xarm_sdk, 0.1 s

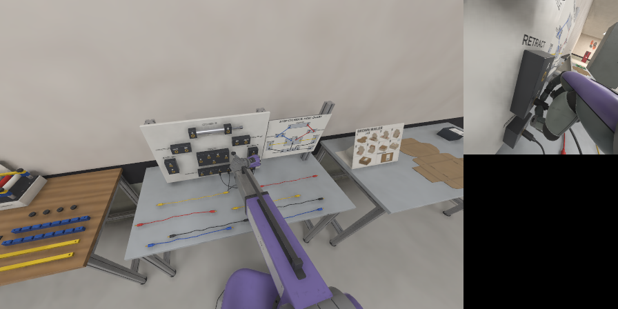R 769 198 151, 50 -3 -87, 52 -79 33, 0, tips 19 35 104, 20 61 104, 7 32 70, -8 29 65, -17 31 56. Base. Camera 36 190 920, 70 15 -70, 21 -98 0
arm.set_servo_cartesian([769.1, 198.2, 151.5, 159.3, -22.2, 41.4])
arm.set_gripper_position(0)
arm.move_thumb(18.6, 34.7, 104.4)
arm.move_index(20.0, 60.6, 103.8)
arm.move_middle(7.1, 32.5, 69.8)
arm.move_ring(-8.0, 28.9, 64.6)
arm.move_little(-17.2, 31.0, 56.1)
base.move(0.0, 0.0, 0.0)

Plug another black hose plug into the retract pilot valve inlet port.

arm.set_servo_cartesian([768.8, 199.0, 152.4, 159.4, -22.2, 41.4])
arm.set_gripper_position(21)
arm.move_thumb(18.6, 29.7, 104.4)
arm.move_index(20.0, 65.6, 104.8)
arm.move_middle(7.1, 32.5, 70.8)
arm.move_ring(-7.6, 29.0, 65.0)
arm.move_little(-16.8, 31.1, 57.1)
base.move(0.1, 0.0, 0.0)
